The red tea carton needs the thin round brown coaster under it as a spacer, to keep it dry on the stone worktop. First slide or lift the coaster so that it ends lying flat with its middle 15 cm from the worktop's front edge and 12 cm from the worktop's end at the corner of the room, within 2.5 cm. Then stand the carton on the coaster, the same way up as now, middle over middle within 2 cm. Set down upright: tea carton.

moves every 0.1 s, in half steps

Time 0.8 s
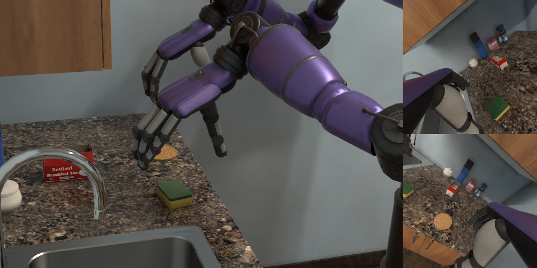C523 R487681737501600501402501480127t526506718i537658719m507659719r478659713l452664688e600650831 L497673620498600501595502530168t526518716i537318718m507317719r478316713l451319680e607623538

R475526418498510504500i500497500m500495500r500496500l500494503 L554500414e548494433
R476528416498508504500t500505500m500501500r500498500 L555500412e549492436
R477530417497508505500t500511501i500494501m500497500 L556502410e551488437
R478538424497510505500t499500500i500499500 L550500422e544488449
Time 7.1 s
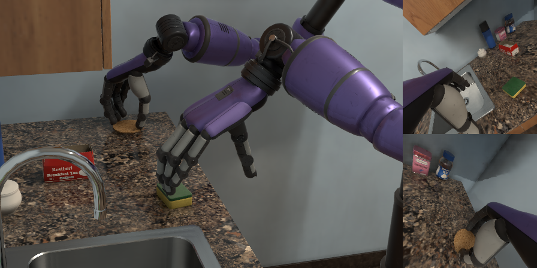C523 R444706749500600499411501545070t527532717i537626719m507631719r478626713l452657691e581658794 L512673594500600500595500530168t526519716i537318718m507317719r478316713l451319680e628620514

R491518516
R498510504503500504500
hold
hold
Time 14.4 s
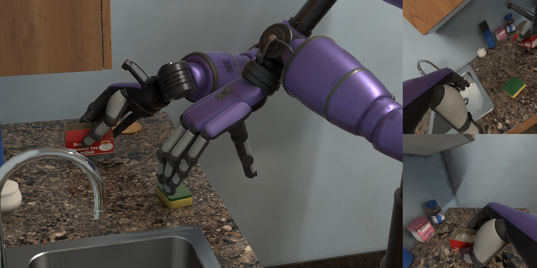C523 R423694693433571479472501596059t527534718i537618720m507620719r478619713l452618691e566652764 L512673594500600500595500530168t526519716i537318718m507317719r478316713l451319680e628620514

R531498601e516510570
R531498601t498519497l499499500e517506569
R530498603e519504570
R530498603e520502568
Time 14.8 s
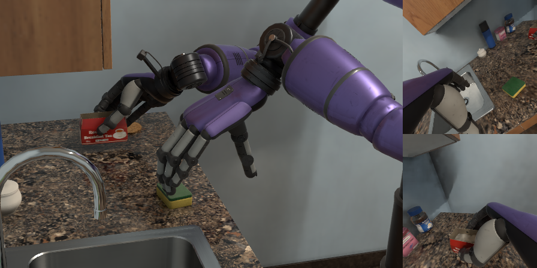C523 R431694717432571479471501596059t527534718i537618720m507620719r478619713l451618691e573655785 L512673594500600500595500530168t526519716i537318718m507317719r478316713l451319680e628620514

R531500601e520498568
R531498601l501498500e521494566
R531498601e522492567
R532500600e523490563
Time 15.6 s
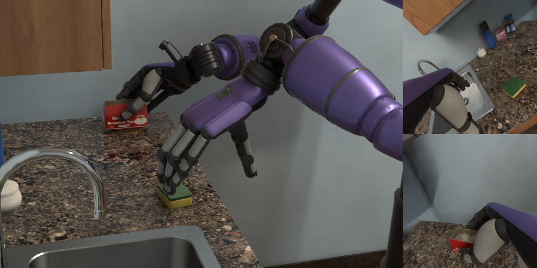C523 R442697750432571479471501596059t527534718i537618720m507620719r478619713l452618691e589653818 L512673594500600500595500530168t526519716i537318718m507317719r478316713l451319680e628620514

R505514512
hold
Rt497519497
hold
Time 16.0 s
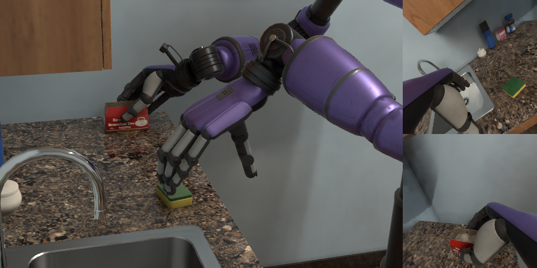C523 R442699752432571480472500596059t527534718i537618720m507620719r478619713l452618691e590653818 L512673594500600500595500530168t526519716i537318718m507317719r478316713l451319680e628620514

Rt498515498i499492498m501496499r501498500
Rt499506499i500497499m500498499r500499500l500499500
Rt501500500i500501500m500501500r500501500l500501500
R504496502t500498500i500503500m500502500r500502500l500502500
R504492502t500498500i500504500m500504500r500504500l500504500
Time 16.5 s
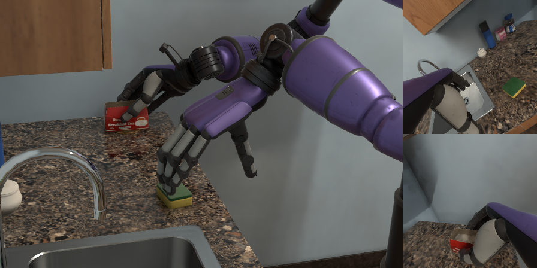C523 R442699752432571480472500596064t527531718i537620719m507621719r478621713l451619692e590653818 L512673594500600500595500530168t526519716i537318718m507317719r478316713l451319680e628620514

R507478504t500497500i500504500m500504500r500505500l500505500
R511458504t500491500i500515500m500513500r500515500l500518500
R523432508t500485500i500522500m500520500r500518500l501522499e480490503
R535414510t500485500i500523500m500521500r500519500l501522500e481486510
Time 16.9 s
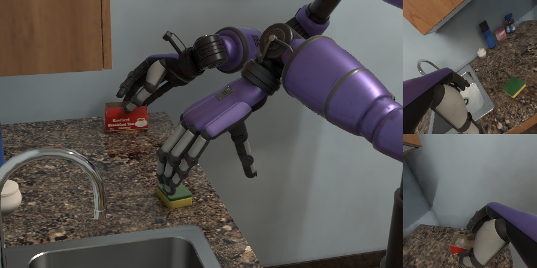C523 R446688753432571481473500596093t527520718i537638720m507638720r478637713l452640691e590652820 L512673594500600500595500530168t526519716i537318718m507317719r478316713l451319680e628620514

R545410513t500493500r500514500e486486513
R550416514e491486513
R543434512i500501500l500505499e489490508
R533454511t500501500e488494500
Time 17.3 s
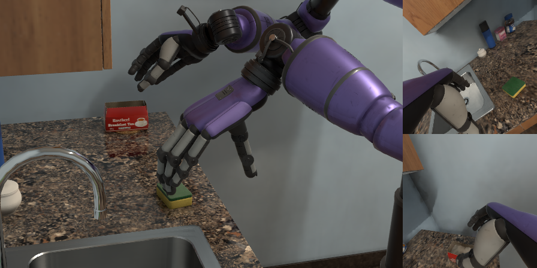C523 R455672755432571480472500596106t527515718i537648720m507647719r478648713l452649692e591648827 L512673594500600500595500530168t526519716i537318718m507317719r478316713l451319680e628620514

R517476507
Rl500501500
hold
R503500499
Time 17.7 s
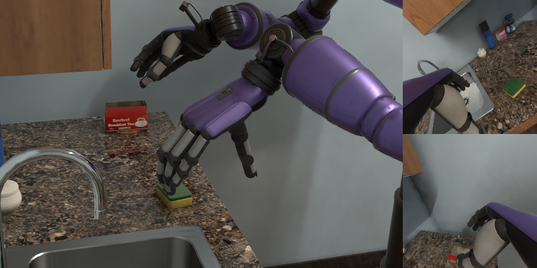C523 R456669756432571480472500596105t527516718i537648720m507647719r478648713l452652691e591648828 L512673594500600500595500530168t526519716i537318718m507317719r478316713l451319680e628620514

hold
hold
hold
hold
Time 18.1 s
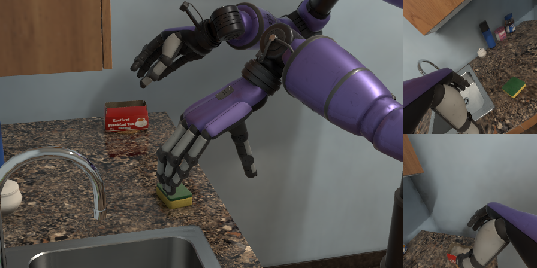C523 R457669756432571480472500596105t527516718i537648720m507647719r478648713l452652691e592648828 L512673594500600500595500530168t526519716i537318718m507317719r478316713l451319680e628620514

hold
hold
hold
hold
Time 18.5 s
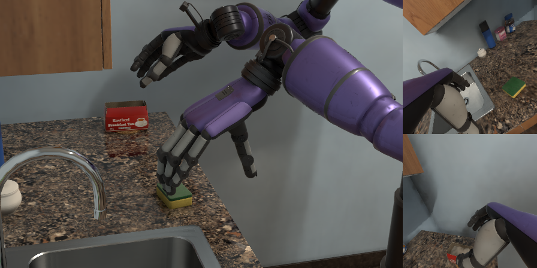C523 R457669756432571480472500596105t527516718i537648720m507647719r478648713l452652691e592648828 L512673594500600500595500530168t526519716i537318718m507317719r478316713l451319680e628620514

done
